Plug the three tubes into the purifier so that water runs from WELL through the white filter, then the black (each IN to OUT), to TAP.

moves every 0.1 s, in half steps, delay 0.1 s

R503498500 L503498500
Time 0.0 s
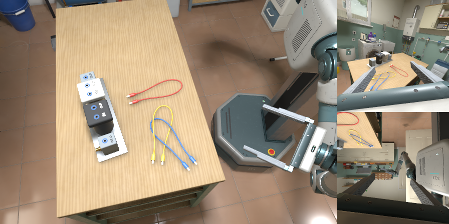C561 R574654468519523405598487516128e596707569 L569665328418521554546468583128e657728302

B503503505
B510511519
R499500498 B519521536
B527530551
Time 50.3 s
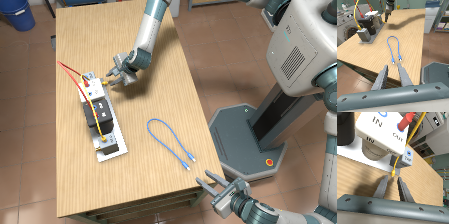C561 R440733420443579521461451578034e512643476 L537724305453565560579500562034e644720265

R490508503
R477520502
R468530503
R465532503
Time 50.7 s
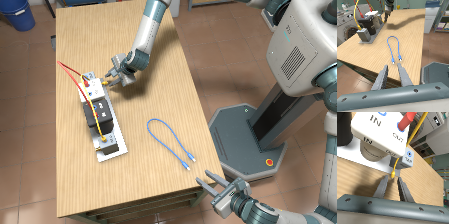C561 R438736420443579521460451578034e512645475 L537724305453565560579500562034e644720265

R469528505
R478520503
R488512504
hold
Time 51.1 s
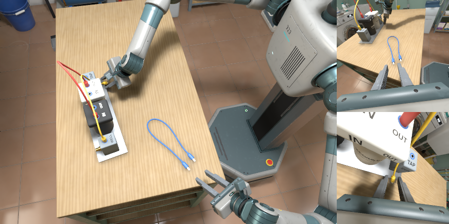C561 R433741420443580521460451578034e511650472 L537724305453565560579500562034e644720265

hold
R500500503500500500466
hold
hold
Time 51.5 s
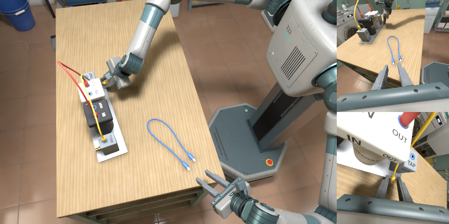C561 R432741420443580521460451578016e511650472 L537724305453565560579500562034e644720265

hold
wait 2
R510478503500500503500
R521456505498502504500
R539430507491508509500
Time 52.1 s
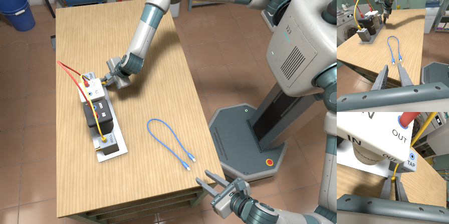C561 R433739420443579521461451578014e511650472 L537725305453565560579500562034e644720265

R558418505486514512500
R570408502482520516500e511438539
R574400494481522518500
R567394484479522519500
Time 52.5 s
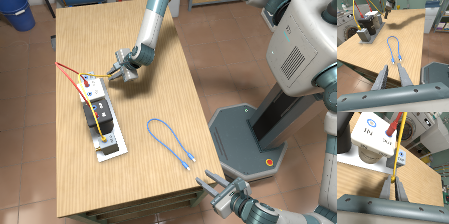C561 R442725420438576519471455585014e512641479 L537724305453565560579500562034e644720265

R560390474479522519500
R542386463475524520500
R522386448473524521500
R495396435472524522500
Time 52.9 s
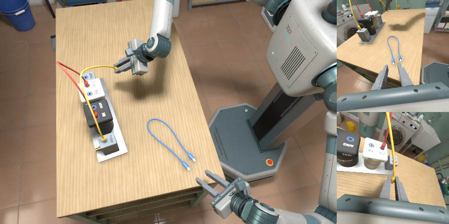C561 R451707415432571518488465593014e514630482 L537724305453565560579500562034e644720265

R472408422472524522500
R447428415472522522500
R430446412472520522500
R418472416473518521500
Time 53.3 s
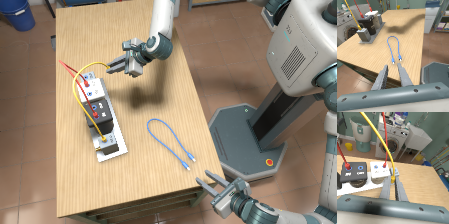C561 R446692401426564517505480598014e515626472 L537724305453565560579500562034e644720265

R414494421475514520500
R424520434478512518500
R437538449482508516500
R459546470486506512500
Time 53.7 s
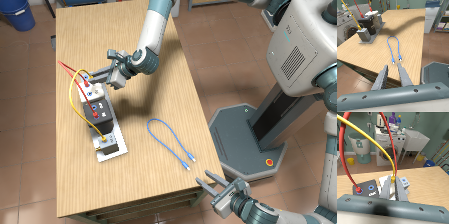C561 R432692388421559516516495599014e514632457 L537724305453565560579500562034e644720265

R477544485
R492530496495500503500
hold
R501504502498500501500
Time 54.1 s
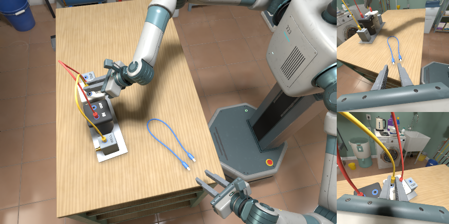C561 R427698385419556515518500598014e513639452 L537724305453565560579500562034e644720265

R502500503
hold
hold
hold
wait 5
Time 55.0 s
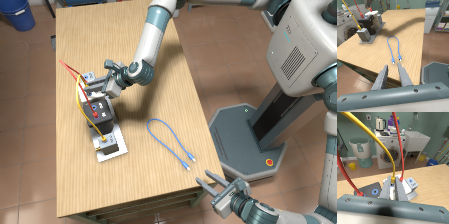C561 R427699385418556515518500598014e513640452 L537724305453565560579500562034e644720265

R501506502
R500514503499500498500
R501518504
R501516504
R502516503
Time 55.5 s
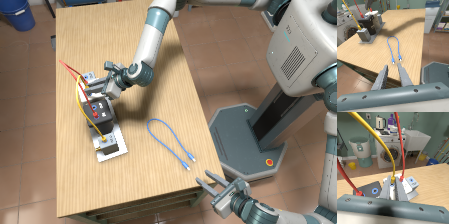C561 R427701385419557515518500598014e513641452 L537724305453565560579500562034e644720265

R503518500
R503522500
R502526503
R502532503
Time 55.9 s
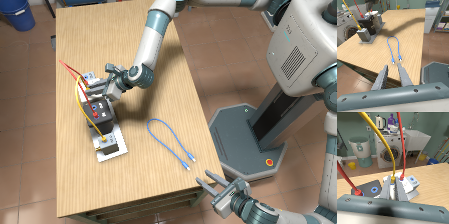C561 R427704385418556515518501598014e513643451 L537724305453565560579500562034e644720265

R502536503
hold
R501528502
R502524503
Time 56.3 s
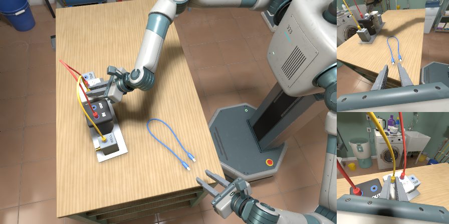C561 R427706385417554515518501598014e512645451 L538724305453565560579500562034e644720265

hold
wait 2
R502510503
R502496503
R502494503
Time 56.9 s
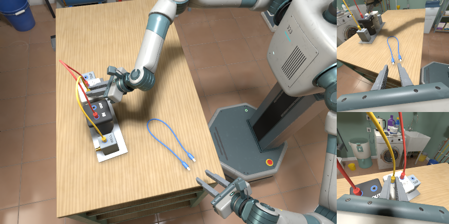C561 R427706385417554515518501598014e512645451 L538724305453565560579500562034e644720265

hold
hold
L504496502
hold
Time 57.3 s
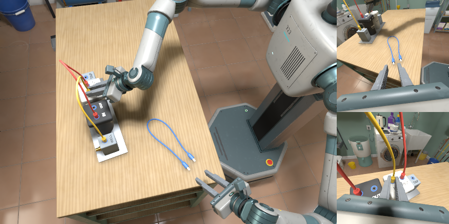C561 R427706385419557515518500598014e512644451 L537724305453565560579500562034e644720265

R502494503500500500520
hold
R504496502
hold
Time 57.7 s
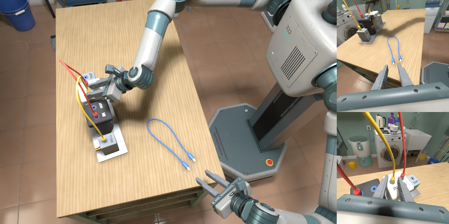C561 R427705385419557515518500598034e512643451 L537724305453565560579500562034e645720265

hold
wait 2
R530486498
R559474493497500500500
R580468485490500493500
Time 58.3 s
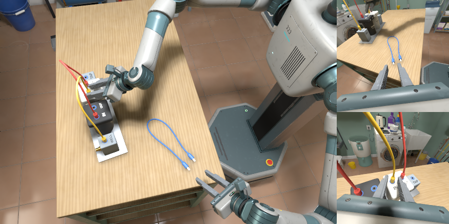C561 R428705385419557515518500598034e513643451 L537724305453565560579500562034e644720265

R582472481481502484500
R580482475473502475500
R578494469468502469500
R581504462466504466500
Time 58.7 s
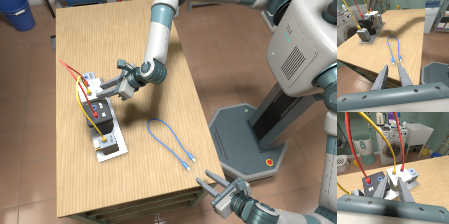C561 R442701381423563509519508598034e513638456 L537724305453565560579500562034e644720265

R582508456466506466500
R584512453467506464500
R583516451467506464500
R583518451468506462500
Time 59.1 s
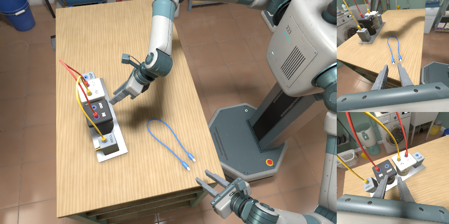C561 R455702374438578497525523594034e512639459 L537724305453565560579500562034e644720265

R585520450468508462500
R585522447471508462500
R585522447472508461500
R585526444474508460500
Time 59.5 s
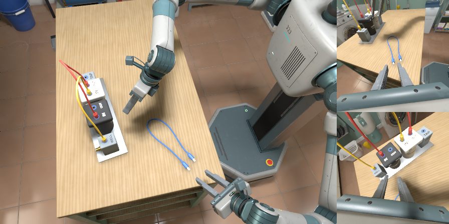C561 R469706364456588484535534587034e512644460 L537724305453565560579500562034e644720265

R584526445475508459500
R584528445477508457500
R583528444477510457500
R583530444480510458500
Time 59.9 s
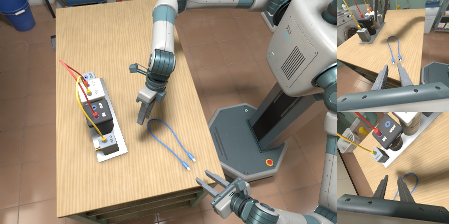C561 R484711355477593472548536580034e511651458 L537724305453565560579500562034e644720265

R583532444482510457500
R583532444482508457500
R580534443483508456500
R578538444485508454500
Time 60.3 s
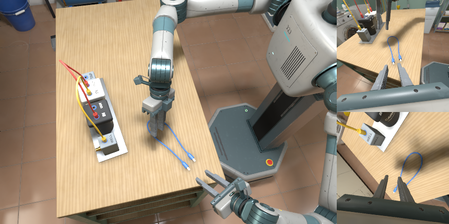C561 R498716344499593462561531573034e512661454 L537724305453565560579500562034e644720265

R575540447485510454500
R575544447488508455500
R570544450489508456500
R561546454490506458500
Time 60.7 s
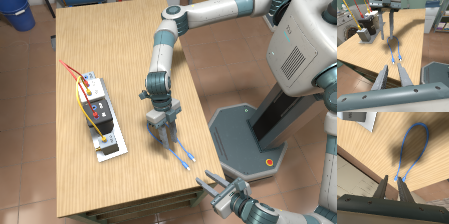C561 R511723334521586454572518567034e514673449 L537724305453565560579500562034e644720265

R551544461492506461500
R540542469495504469500
R528536478497504478500
R518524487
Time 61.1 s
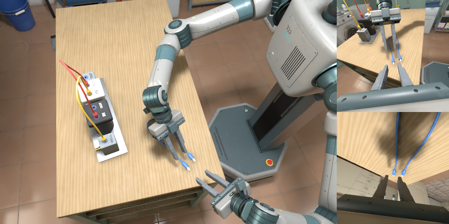C561 R520731327539577450577503564034e518684443 L537724305453565560579500562034e644720265

hold
hold
hold
R500498503
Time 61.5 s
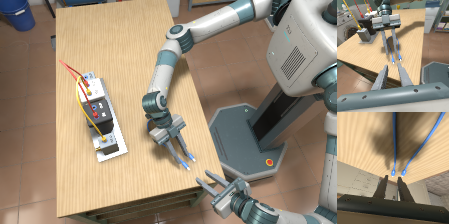C561 R522735325542575448577500563034e520687441 L537724305453565560579500562034e644720265

hold
R504504499
R510518493499498498500
R515530490
R515536487
R514534488
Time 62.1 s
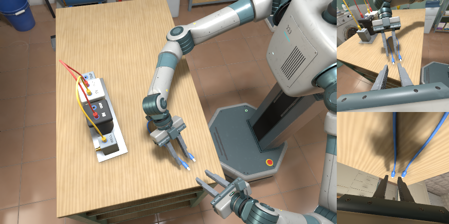C561 R523738324543574449577500564034e521689440 L537724305453565560579500562034e644720265

R512528489
R510520493
R506510498
hold
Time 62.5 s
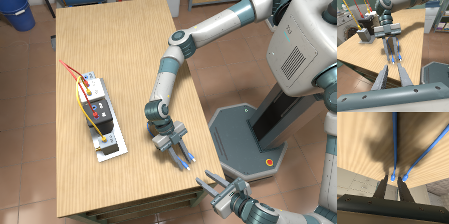C561 R525743321543574449577500564034e522692437 L537724305453565560579500562034e644720265

hold
R501498502498500501466
hold
hold
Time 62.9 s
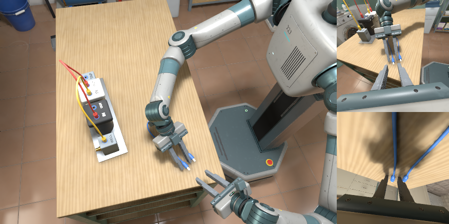C561 R525744321543574448577500564020e523692437 L537724305453565560579500562034e644720265

hold
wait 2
R501476504500500503500
R502452506500500507500
R508428519498496518500
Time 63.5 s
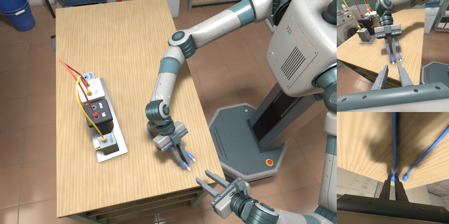C561 R525742321542574448577501564014e522692438 L537724305453565560579500562034e644720265

R516418533499494530500
R522404548498490538500
R521392561500488542500
R517386569502488540500
